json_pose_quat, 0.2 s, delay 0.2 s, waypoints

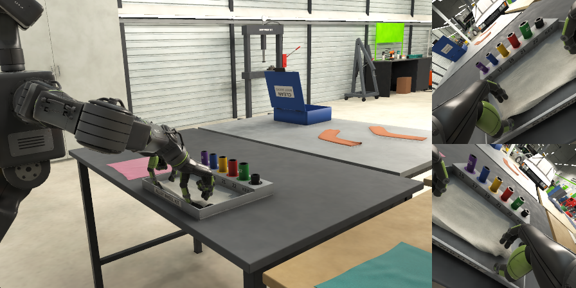R 401 -332 34, 1 1 -100, 100 1 1, 40, tips 14 18 124, 24 75 125, 6 72 125, -10 40 66, -21 39 59. L 402 -119 34, 3 0 -100, -100 0 -3, 44, tips 14 -18 124, 24 -76 125, 7 -77 125, -10 -40 66, -21 -39 60. Base. Camera -140 -1215 439, 56 80 -23, 81 -58 -5
{"right": {"position": [0.401, -0.332, 0.034], "rotation": [0.002, 0.702, 0.712, 0.006], "gripper": 0.040, "thumb": [0.014, 0.018, 0.124], "index": [0.024, 0.075, 0.125], "middle": [0.006, 0.072, 0.125], "ring": [-0.010, 0.040, 0.066], "little": [-0.021, 0.039, 0.059]}, "left": {"position": [0.402, -0.119, 0.034], "rotation": [0.009, -0.708, 0.706, -0.012], "gripper": 0.044, "thumb": [0.014, -0.018, 0.124], "index": [0.024, -0.076, 0.125], "middle": [0.007, -0.077, 0.125], "ring": [-0.010, -0.040, 0.066], "little": [-0.021, -0.039, 0.060]}, "base": [0.000, 0.000, 0.000]}

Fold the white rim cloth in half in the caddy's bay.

{"right": {"position": [0.403, -0.325, 0.071], "rotation": [0.005, 0.704, 0.711, 0.006], "gripper": 0.045, "thumb": [0.015, 0.017, 0.124], "index": [0.023, 0.076, 0.125], "middle": [0.007, 0.076, 0.125], "little": [-0.022, 0.039, 0.059]}, "left": {"position": [0.403, -0.112, 0.070], "rotation": [0.010, -0.705, 0.709, -0.012], "gripper": 0.046, "thumb": [0.015, -0.016, 0.124], "index": [0.023, -0.077, 0.125], "middle": [0.006, -0.077, 0.125], "ring": [-0.010, -0.040, 0.065]}}
